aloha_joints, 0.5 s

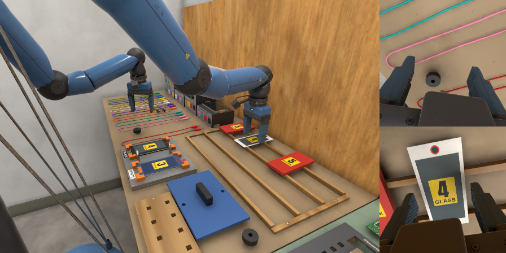R joints 20 33 55 0 -88 16, 593 -406 24, 0 0 -100, -59 -80 0, 76. L joints -17 18 89 0 -107 38, 520 80 76, 0 0 -100, 35 -94 0, 76. Torso joints 688. Base. Camera -176 -556 405, 79 45 -42, 48 -88 -2
[-0.300, 0.306, 1.558, -0.002, -1.861, 0.660, 0.81, 0.354, 0.584, 0.952, -0.003, -1.535, 0.282, 0.81, 0.688, 0.000, 0.000, 0.000]

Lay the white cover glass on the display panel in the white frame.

[-0.300, 0.306, 1.558, -0.002, -1.860, 0.660, 0.81, 0.357, 0.594, 0.896, -0.003, -1.489, 0.288, 0.64, 0.688, 0.000, 0.000, 0.000]
